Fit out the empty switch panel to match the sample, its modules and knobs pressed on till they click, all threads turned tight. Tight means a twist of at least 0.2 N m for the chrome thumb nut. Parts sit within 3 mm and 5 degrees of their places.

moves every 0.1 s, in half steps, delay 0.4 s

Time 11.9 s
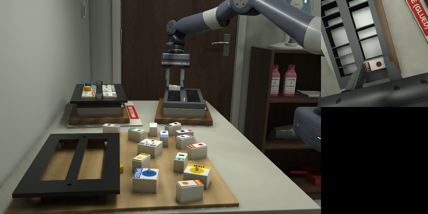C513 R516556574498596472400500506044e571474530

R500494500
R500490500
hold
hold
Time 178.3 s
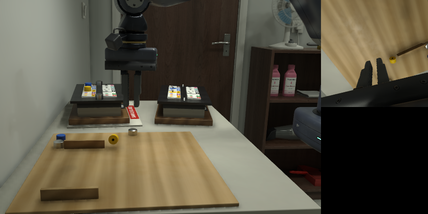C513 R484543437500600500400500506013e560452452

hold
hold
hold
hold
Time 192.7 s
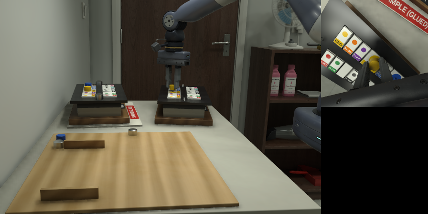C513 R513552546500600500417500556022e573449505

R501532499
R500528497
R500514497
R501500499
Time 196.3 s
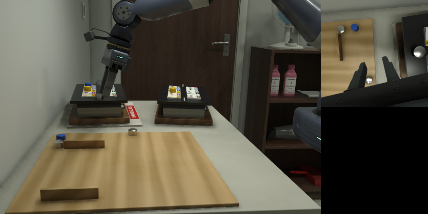C513 R460547483472595490467500594037e554459476

R482552481
R497534497500502503500
R503514503
hold
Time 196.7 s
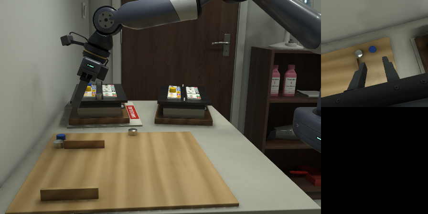C513 R444550464462592495486500599037e546471466

hold
hold
hold
R503498503
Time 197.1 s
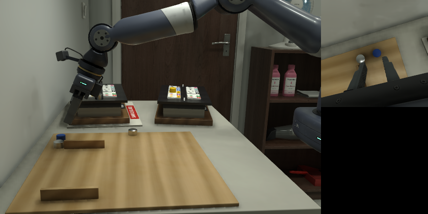C513 R440560460459591496490500600037e544477464

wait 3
R490516504500500503500
R480534508499500504500
R474544508499500504500
R476540504
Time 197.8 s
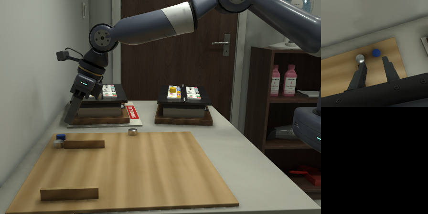C513 R440560460459591496490500600037e544476465

R482534501500500503500
R487526501
R494514500
hold
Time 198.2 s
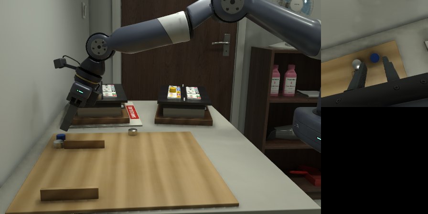C513 R437565461458591496490500600037e541484465

hold
hold
R501498501500500500475
hold
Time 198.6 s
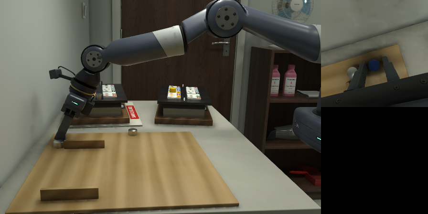C513 R433572461457590495490500600037e539492465

hold
hold
R503492500
R503472500
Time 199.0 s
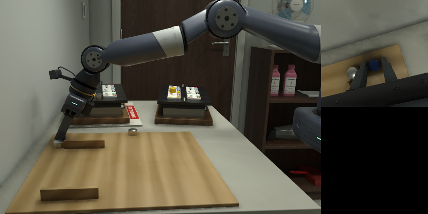C513 R433572461456590496490500600032e539492465

R501446501
R503416503
R508394509
R527394530
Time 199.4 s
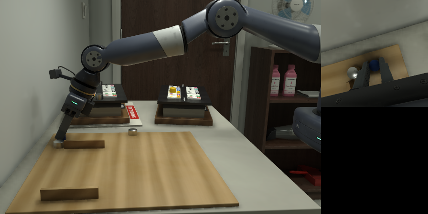C513 R433572461457590496490500600023e539491465

R545414554
R561444577
R573478589
R577496596
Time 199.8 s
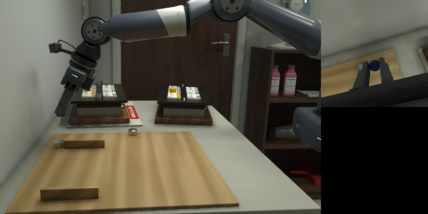C513 R434555462456590496490500600023e542482466

R575500597
R575502597
R577502596
R577500596
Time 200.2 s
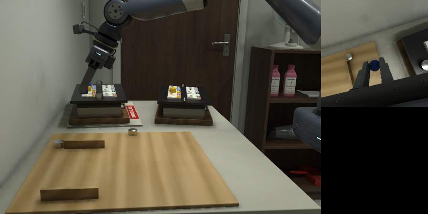C513 R448543480456590495490500600023e552462473

R577500596500502500500
R577500596
R575500597
R575500597
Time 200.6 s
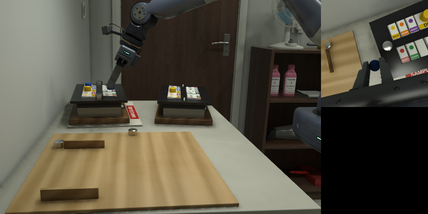C513 R464543501456590495490500600023e561451484

R577502596
R577502596
R577502596
R575500594
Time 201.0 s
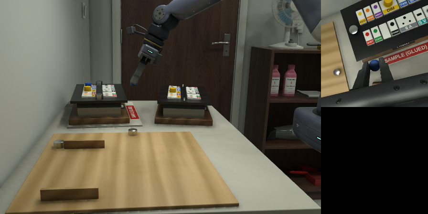C513 R480544522456590496491501600023e570445493

R575500594
R574500593
R566504584
R547516560
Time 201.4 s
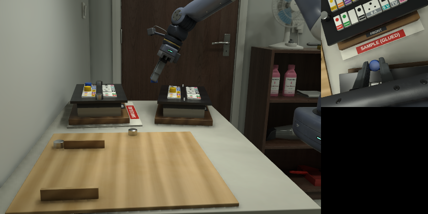C513 R497544543456590495491501600023e578443503

R526528533501502501500
R510520510
hold
hold
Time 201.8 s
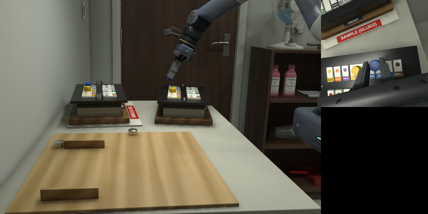C513 R510545561456590495491501600023e585444513

hold
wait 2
R500498497
hold
hold
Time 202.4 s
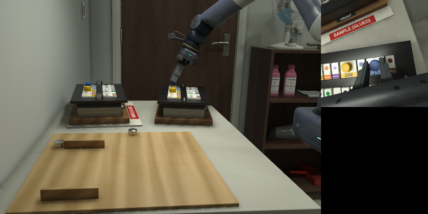C513 R514549565456590496492500600023e585446516

hold
R500506497
R500514497
R500516497
R501518499
R500522500
R497526500
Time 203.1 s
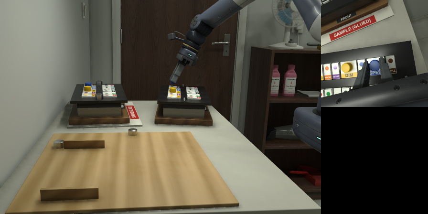C513 R513549565456590496492500600023e585446516

R496524499
R496530499
R497532497
R497528497
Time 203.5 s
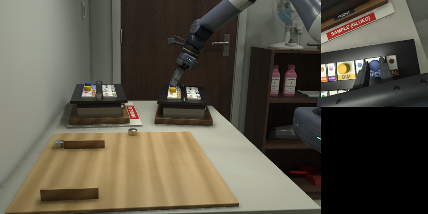C513 R513553565456590496492500600023e584448517

R499510499
R501496499
R504492499
hold
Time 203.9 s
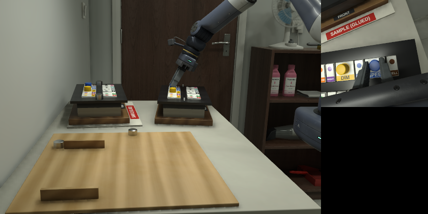C513 R513554565455589497492500600023e583449518

hold
R501492499500500500514
hold
hold
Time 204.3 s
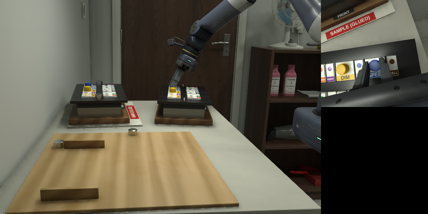C513 R513554565456590496492500600023e584448517

hold
R500486497
R499464493
R486454474
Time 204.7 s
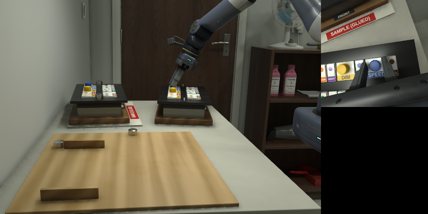C513 R513553565456590497492500600037e584448517

R465458442500502497500
R449472413500504497500
R442490403500504500500
R440502402500504500500
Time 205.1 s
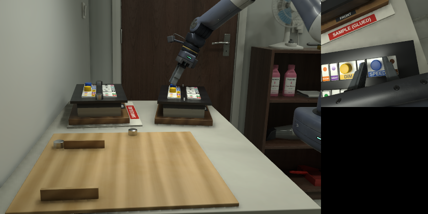C513 R513549564456590496492500600037e585446516

R439504400500506500500
R439502400500506500500
R439502400499504499500
R439504400499504499500
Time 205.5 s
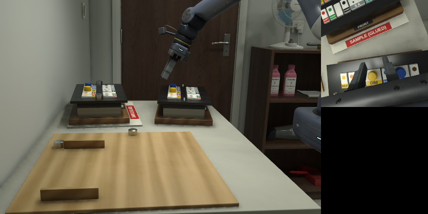C513 R503543548457590498494500600037e582442505

R439504400500504500500
R439502400500504500500
R439502400500504500500
R439502400500504500500
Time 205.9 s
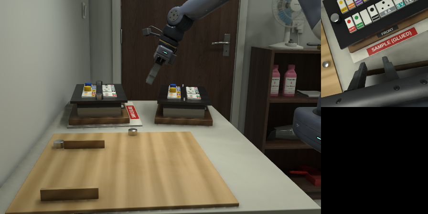C513 R489544526457590499498500600037e576441495

R440504399499506499500
R439502400
R439502400500504500500
R440502402500506500500
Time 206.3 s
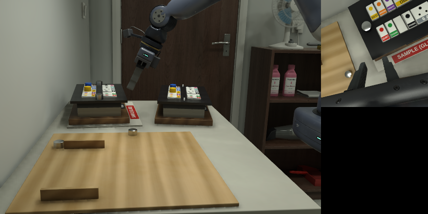C513 R476545504458591501501500600037e568444485

R440502402
R440502402500504500500
R439502400500504500500
R443516410499504501500
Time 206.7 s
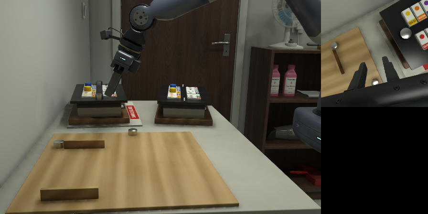C513 R463546485459591502504500600037e560451474

R453540423499504501500
R469552449
R485552476
R497536497
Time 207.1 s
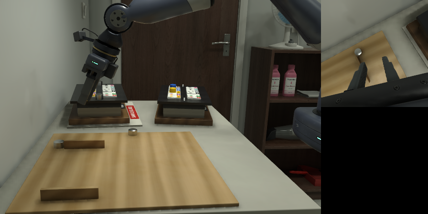C513 R448547460460591504509499600037e551463463

hold
hold
hold
hold
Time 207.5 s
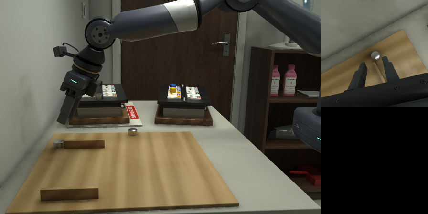C513 R441557448460591504511500599037e545477456

hold
hold
R503498503
hold
hold
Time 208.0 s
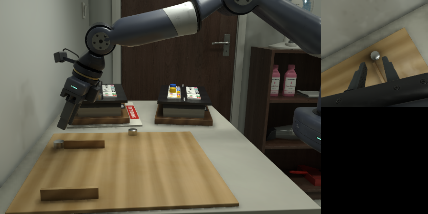C513 R441559448459591504510500599037e544478456

hold
R494516503
R484534504
R480544505
R482542504500500500500
R486534503
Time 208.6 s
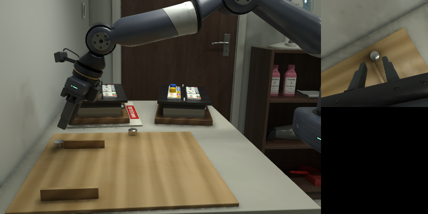C513 R441559448459591504510500599037e545477456

R490524501
R496512501
hold
R501498501
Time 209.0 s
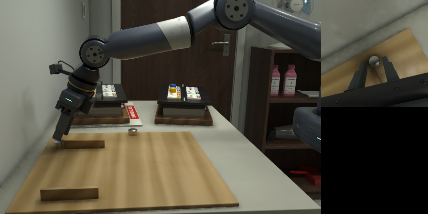C513 R437568449459591504510500599037e541488456

hold
R501498501500500500477
hold
hold
hold
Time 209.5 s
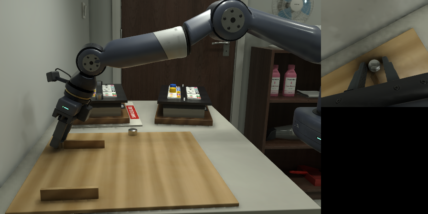C513 R435572449459591504510500599037e540493456

R503494500
R503474500
R501444501
R504412504
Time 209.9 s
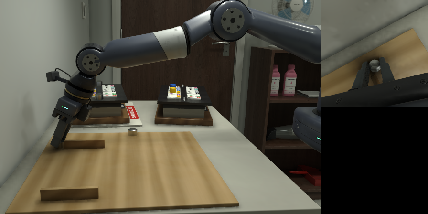C513 R435572449459591504510500599025e540493456

R508392511
R525394534
R542414560
R557448584
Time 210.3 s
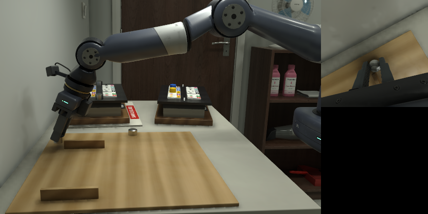C513 R435566449459591504510500599024e541490456

R568480598500498500500
R570496603
R570498600
R572500603
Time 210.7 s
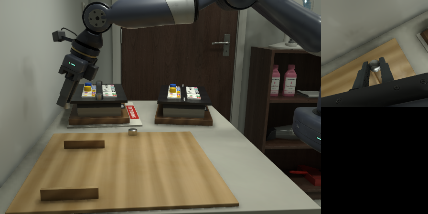C513 R439547454459591504510500599024e546472460

R571500601500498500500
R571500604
R570502603
R568500601
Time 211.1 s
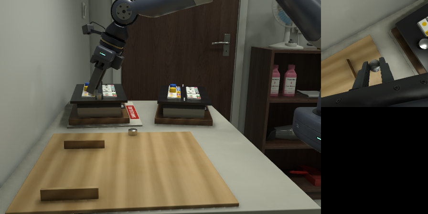C513 R453543475459591504509500600024e556455471

R570500603501498499500
R571500601
R571500601
R571500601500498500500
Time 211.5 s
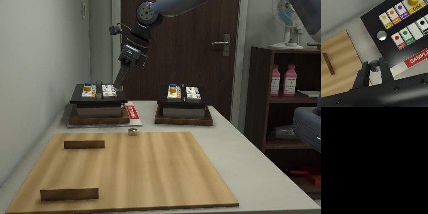C513 R470543500459591503508500600024e565447482

R570500603
R570500603
R571500601
R570500600500498500500
